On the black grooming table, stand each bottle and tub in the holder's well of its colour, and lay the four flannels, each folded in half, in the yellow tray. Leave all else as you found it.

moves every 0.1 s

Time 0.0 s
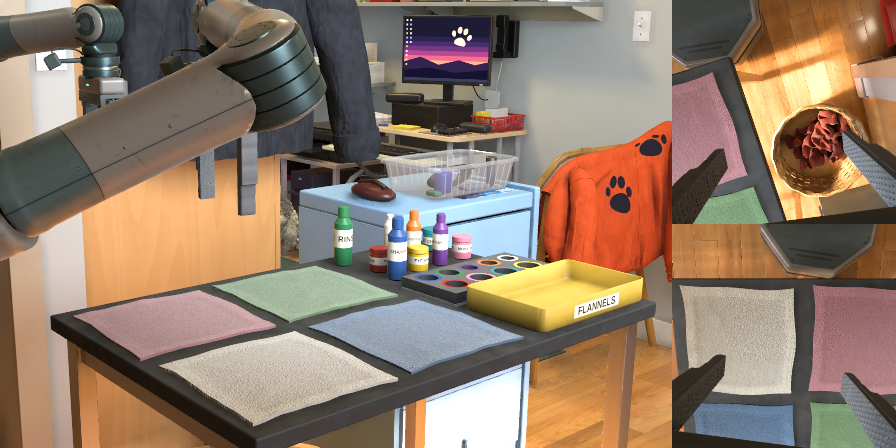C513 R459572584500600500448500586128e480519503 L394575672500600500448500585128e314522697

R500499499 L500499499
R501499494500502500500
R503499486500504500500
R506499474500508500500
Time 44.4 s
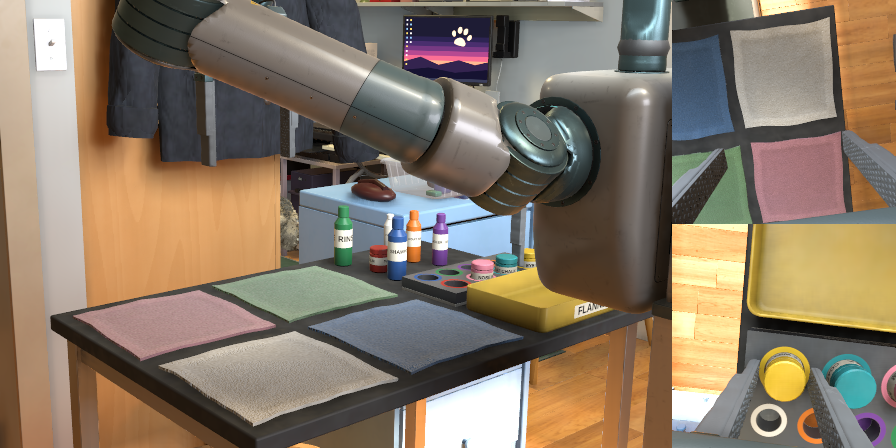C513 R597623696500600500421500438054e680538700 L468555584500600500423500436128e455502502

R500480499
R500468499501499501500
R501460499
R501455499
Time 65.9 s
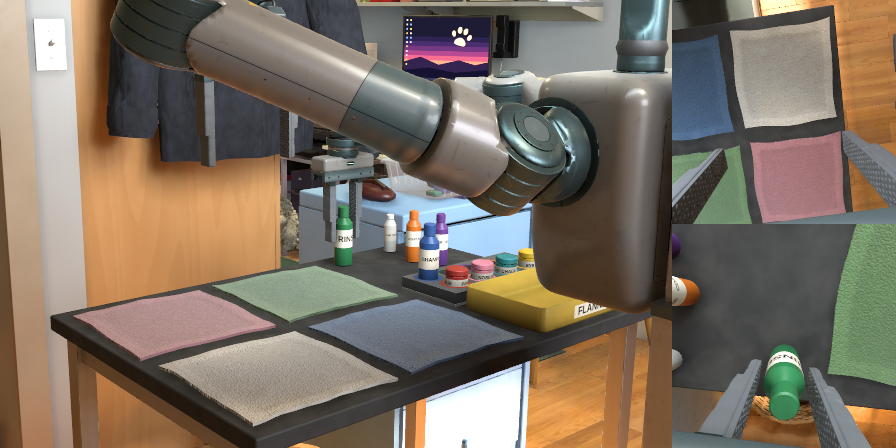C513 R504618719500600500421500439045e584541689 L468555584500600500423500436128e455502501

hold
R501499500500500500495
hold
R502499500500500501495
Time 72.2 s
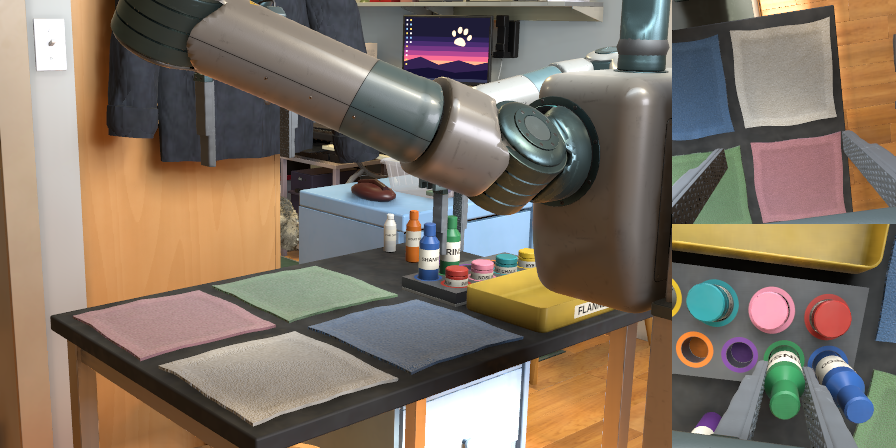C513 R555615682500600500421500438036e636531706 L468555584500600500423500436128e455502501

R501504499
R501503500
R501503500
R501502500
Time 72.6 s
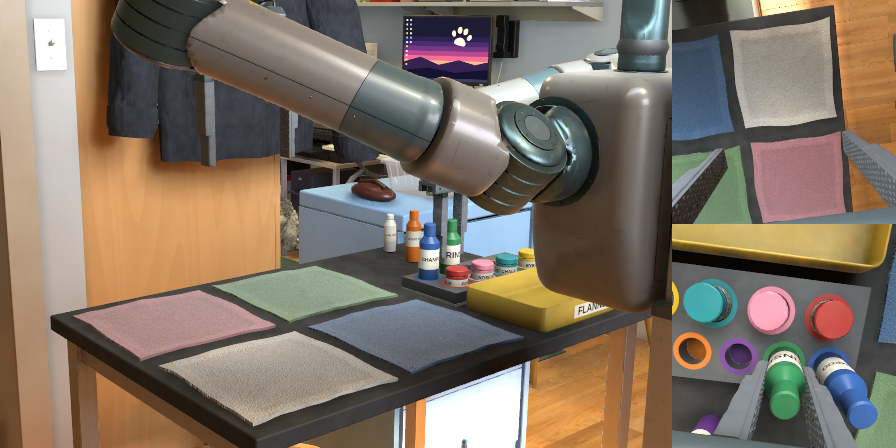C513 R555616682500600500421500438036e635531706 L468555584500600500423500436128e455502501

R501502500
hold
R501499500
hold
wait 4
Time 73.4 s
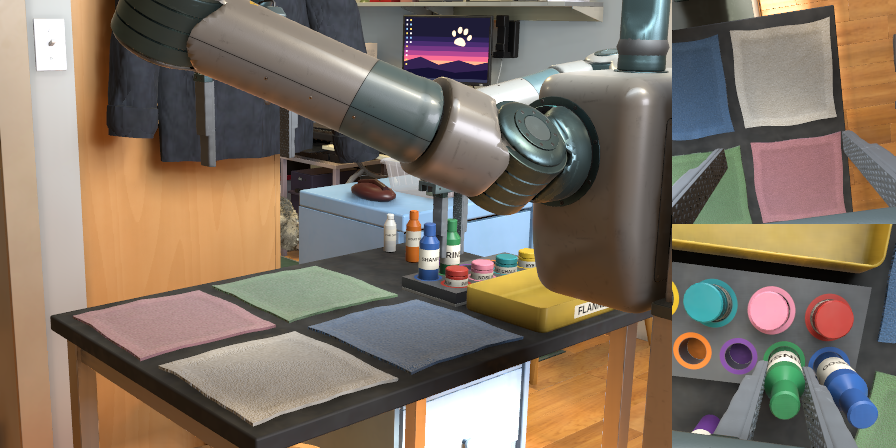C513 R555616682500600500421500438036e636531706 L468555584500600500423500436128e455502501

R501499499500500500510
hold
hold
hold
hold
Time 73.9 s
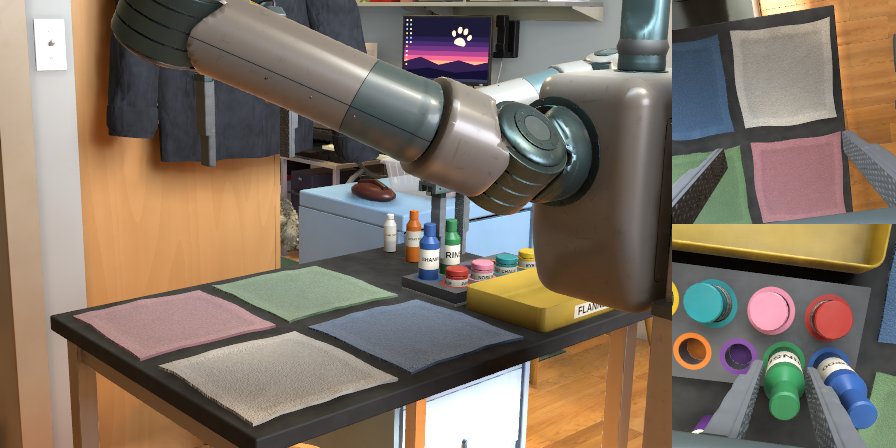C513 R555616682500600500421500438046e635531706 L468555584500600500423500436128e455502501

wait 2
R501492500
R500484501501500500503
R495476508
R490474516501500500505
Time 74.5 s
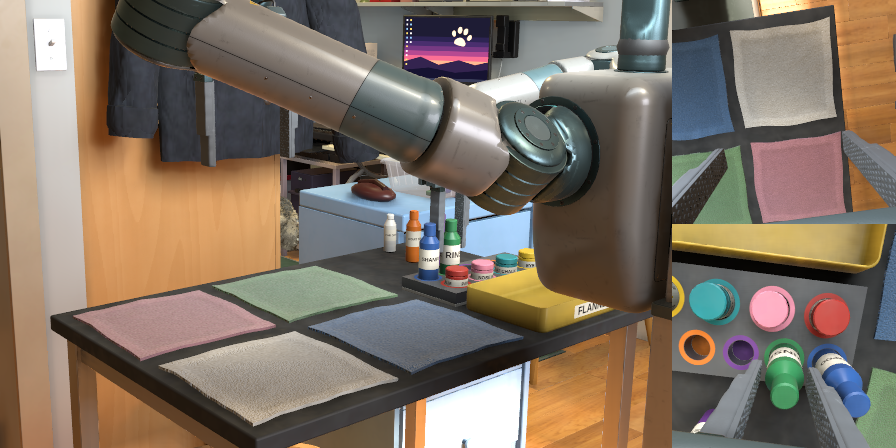C513 R555613682500600500421500438049e636529705 L468555584500600500423500436128e455502501

R489482531
R493492542
R508498548
R522500548e525504502
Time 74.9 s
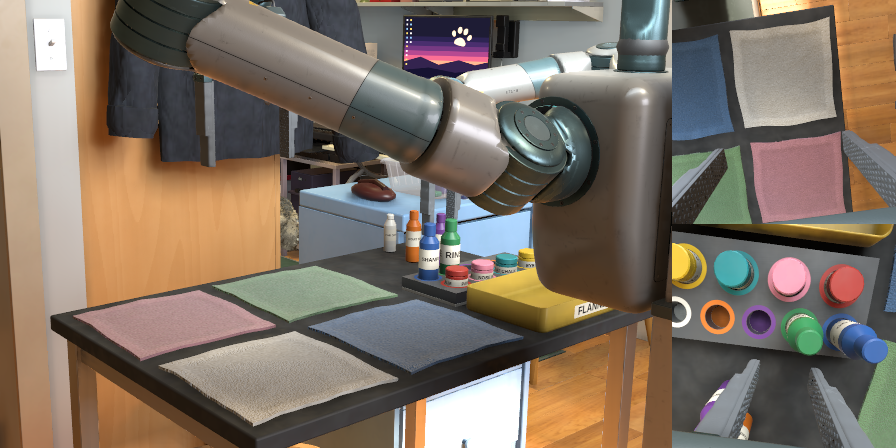C513 R552608695500600500421500438054e636529705 L468556584500600500423500436128e455502501

R528500549e528504502
R523500550e521503501
R505503548
R489508543
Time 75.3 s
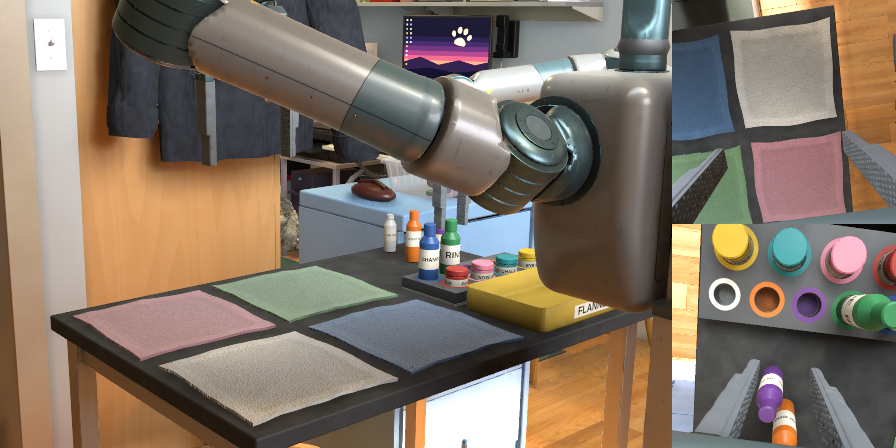C513 R559608712500600500421500438054e644530706 L468555584500600500423500436128e455502501

R485517530
R489525517
R495527507
R499524502
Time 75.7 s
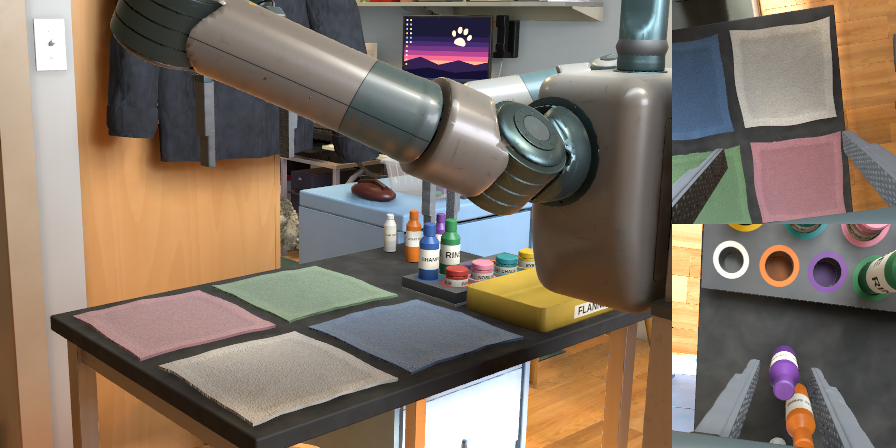C513 R555616720500600500421500438054e639534706 L468555584500600500423500436128e455502501

R500515500
hold
hold
R501499499500500500500
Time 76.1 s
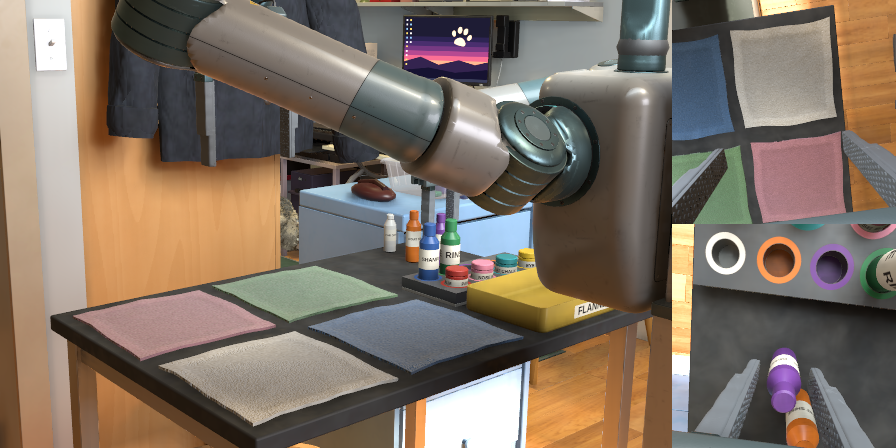C513 R555620720500600501421500438054e638536706 L468555584500600500423500436128e455502501

hold
hold
R501499500500500500495
hold
R501499500500500500495
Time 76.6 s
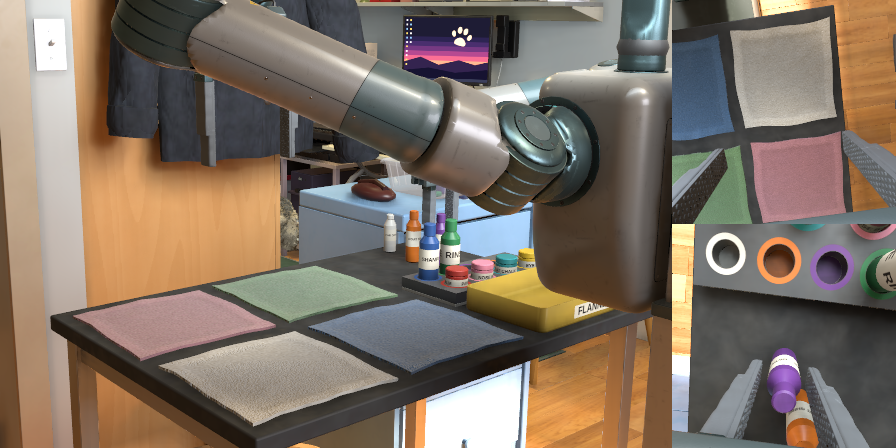C513 R555620720500600500421500438049e638536706 L468555584500600500423500436128e455502501

hold
R501499499500500500495
hold
R500499499500500500495
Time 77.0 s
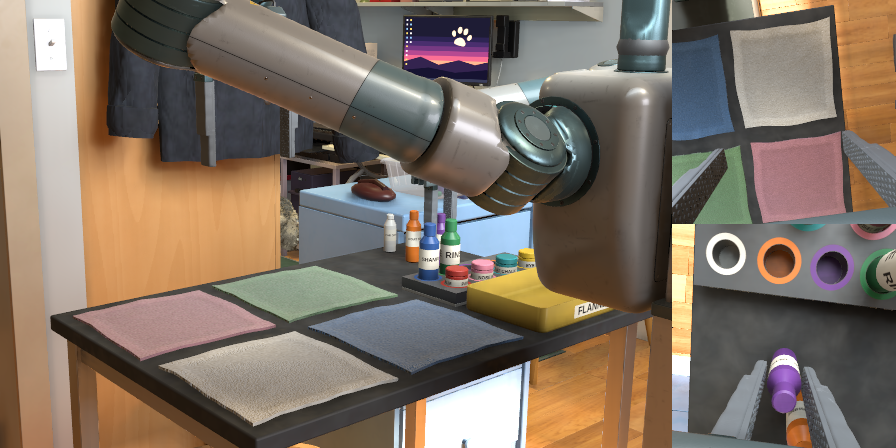C513 R555620720500600500421500438039e638536706 L468555584500600500423500436128e455502501

hold
R501499500500500500495
hold
R501499500500500501495
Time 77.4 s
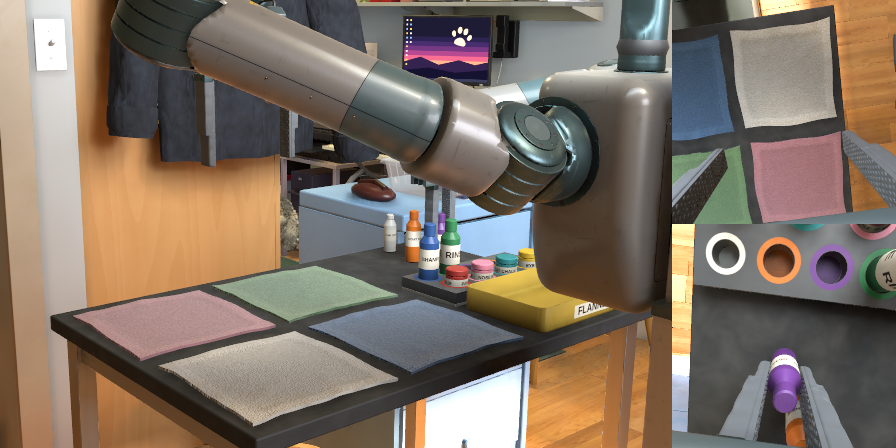C513 R555620720500600500421500438031e638536706 L468555584500600500423500436128e455502501

hold
hold
hold
R501491499
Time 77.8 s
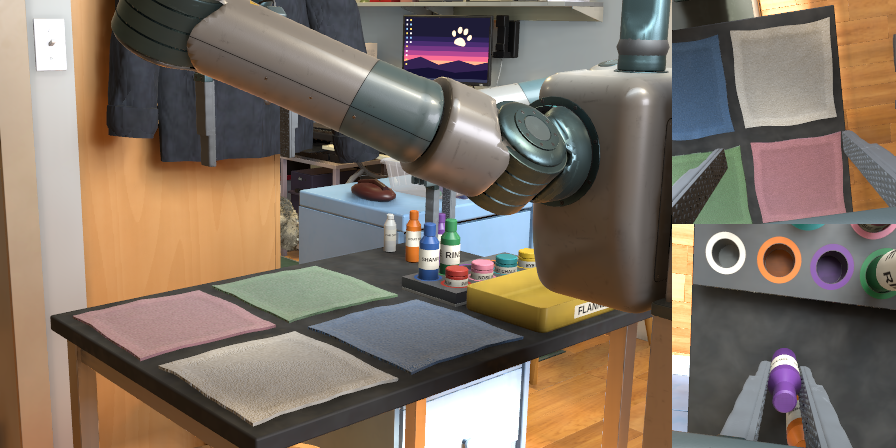C513 R555620720499600500421500438030e638537706 L468555584500600500423500436128e455502501

R501482498500500499500
R502470495
R503465489e501481498
R507472475e508482498
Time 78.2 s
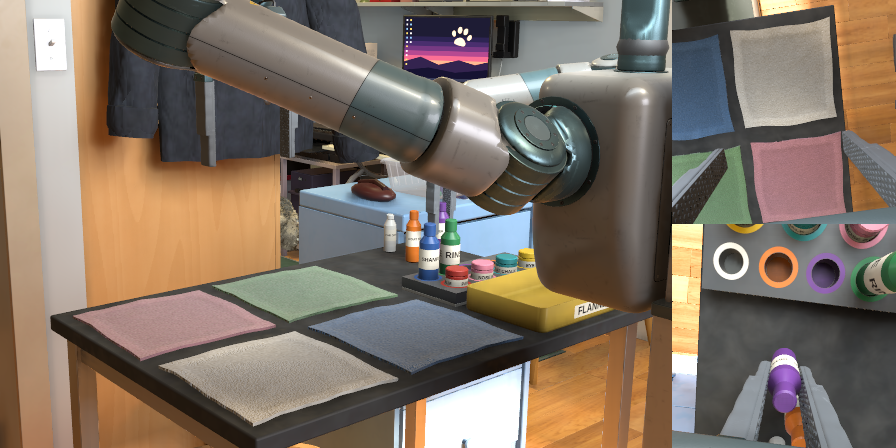C513 R555612719500600500421500438030e639533706 L468555584500600500423500436128e455502501

R511482461
R516492450
R520497447
R524499449
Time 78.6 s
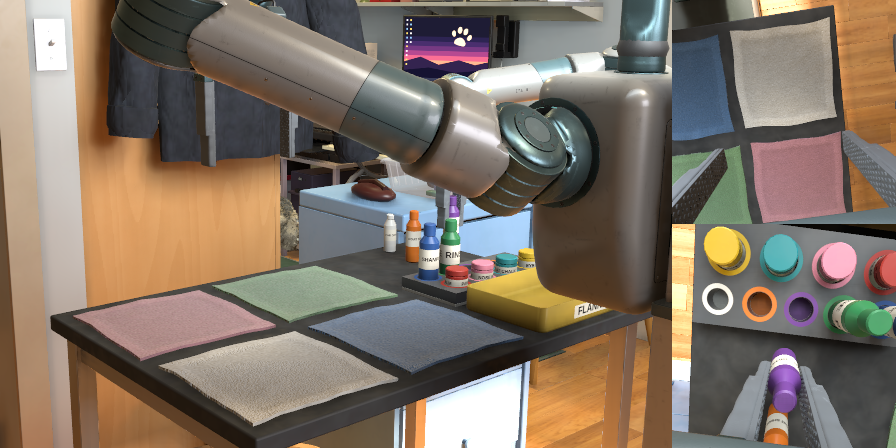C513 R560608704500600501421501438030e644529706 L468555584500600500423500436128e455502501

R525502455
R520507467
R513511479
R506510490e502504501
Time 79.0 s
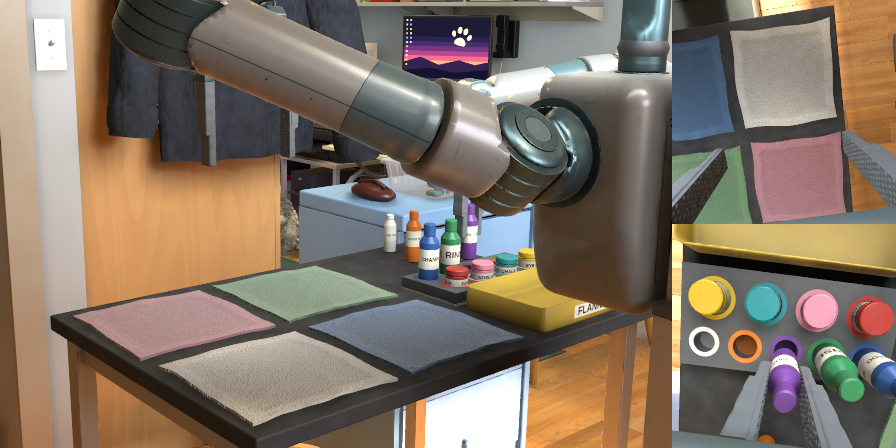C513 R566609692500600501421501438030e649530706 L468555584500600500423500436128e455502502

Re498499500
R501501499
hold
hold
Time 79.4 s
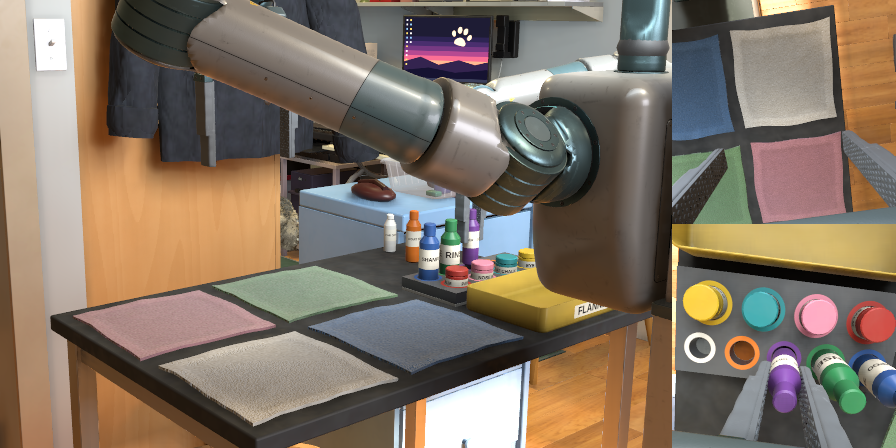C513 R567611691501600500421501438030e649529706 L468555584500600500423500436128e455502502

hold
R501500500
R501501501
R500503501
R500504500
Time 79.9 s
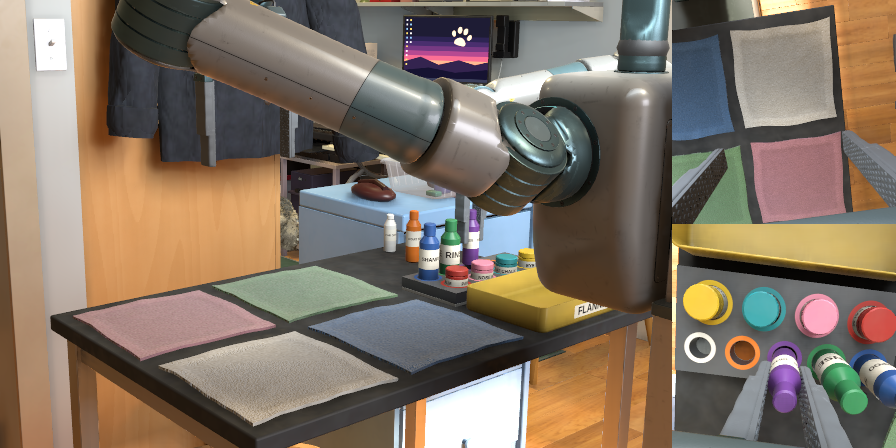C513 R567612691501600500421501438030e649530706 L468555584500600500423500436128e455502502

R500505500
R501506499
R501506499
R501507499
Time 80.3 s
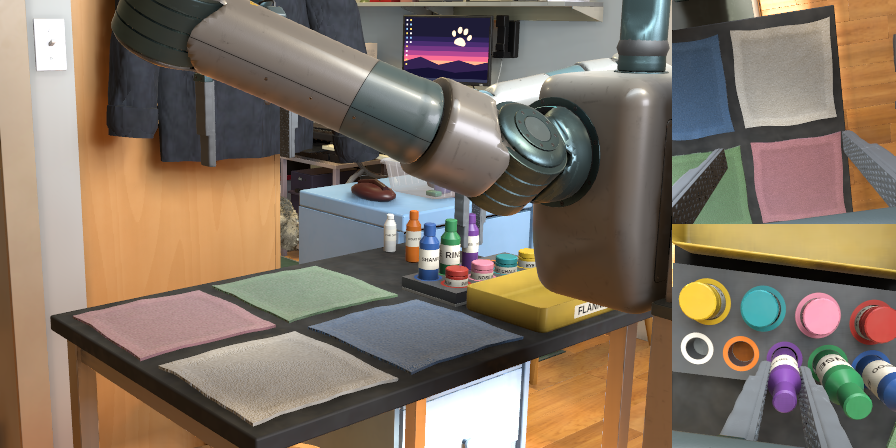C513 R566614691501600500421501438030e649531706 L468555584500600500423500436128e455502502

R501507499
R501507500
R501506500
R501504500
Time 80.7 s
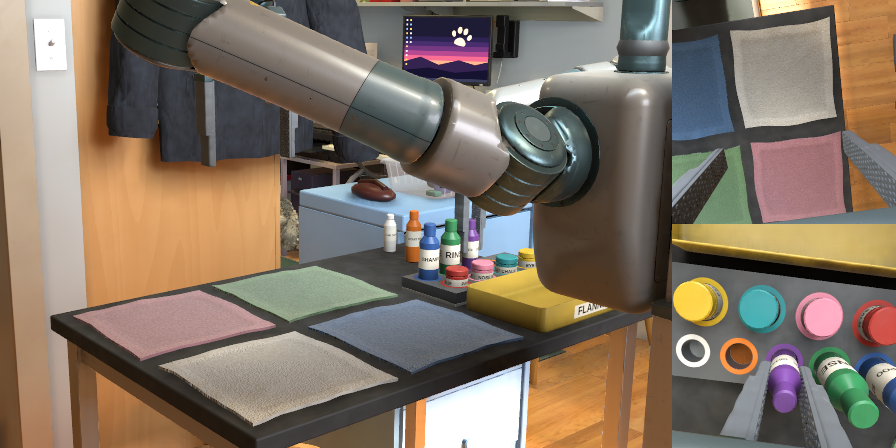C513 R566616691501600500421500438030e648532706 L468555584500600500423500436128e455502502

R501503499
R501502499
R501503499
R501503500
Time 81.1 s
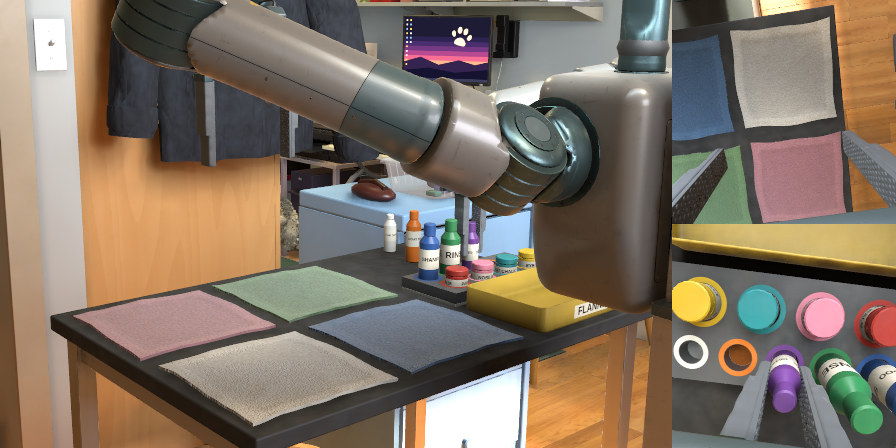C513 R567618691500600500421501438030e648533706 L468555584500600500423500436128e455502502

hold
R501502500
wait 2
R501499500
hold
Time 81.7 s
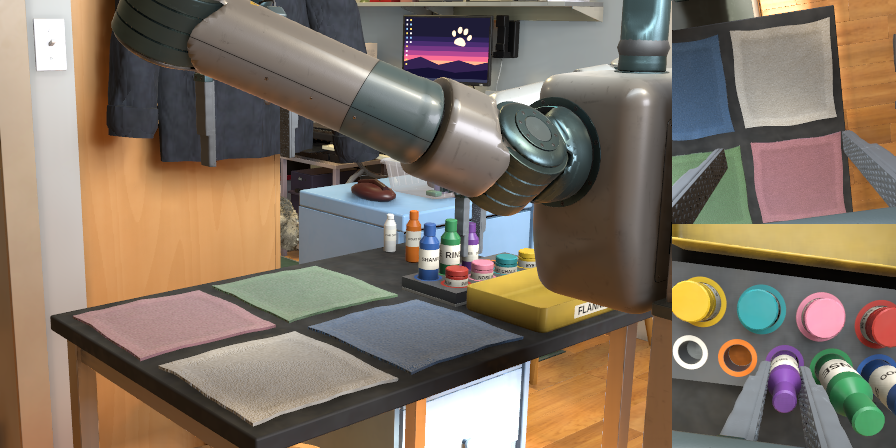C513 R567618691500600500422500438030e648533706 L468555584500600500423500436128e455502502

hold
hold
hold
hold
R501499499500500500510
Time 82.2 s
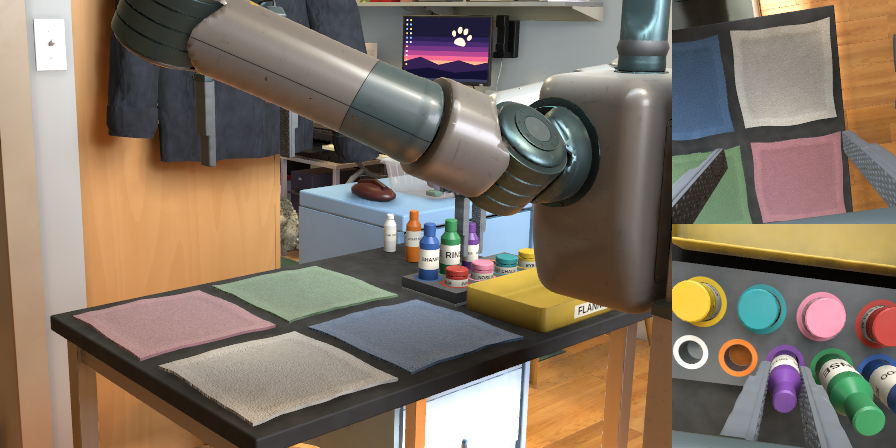C513 R567618691500600500421501438030e648533706 L468555584500600500423500436128e455502502

hold
hold
hold
hold
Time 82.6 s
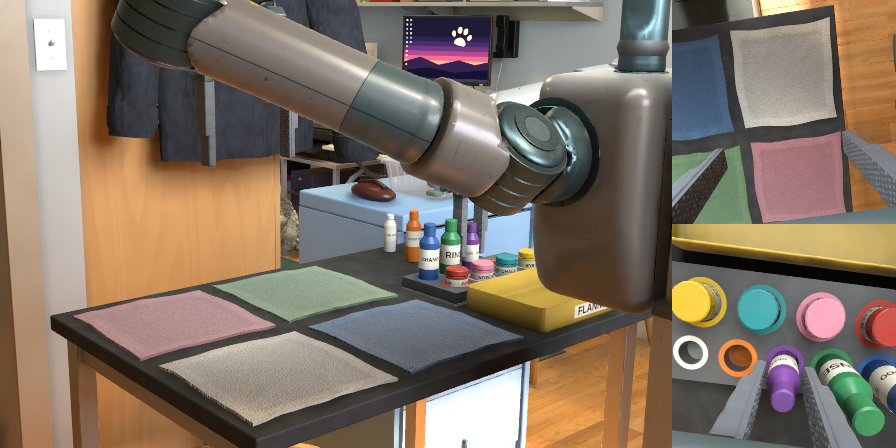C513 R567618691501600500421501438040e648533706 L468555584500600500423500436128e455502502

hold
R500492500
R499484502
R492480511500500501500
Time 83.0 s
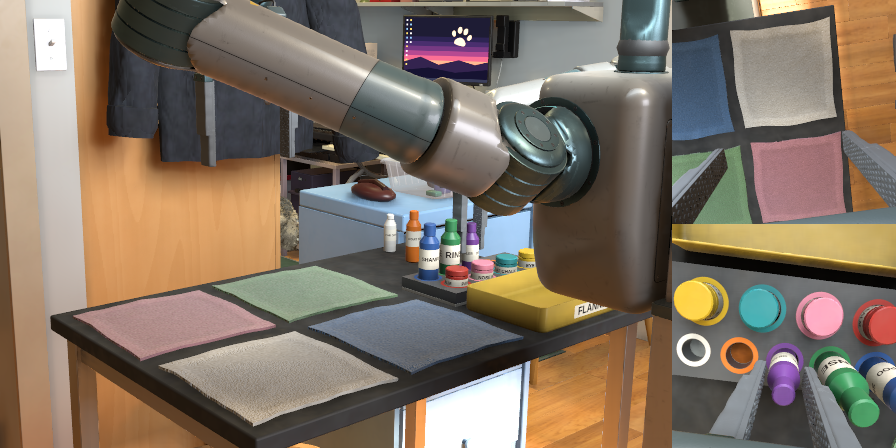C513 R566615692501600500421500438040e648532706 L468555584500600500423500436128e455502502

R483482523500500501503
R474488535
R469494543500501500504
R467498547e466500499
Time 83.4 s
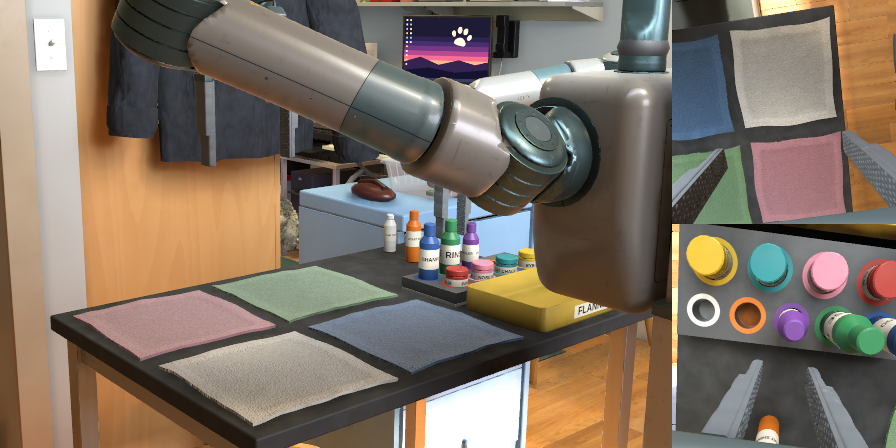C513 R558612704500600499421500438048e643531706 L468555584500600500423500436128e455502502

R466498548500500500504
R466498548
R467500547
R472508540
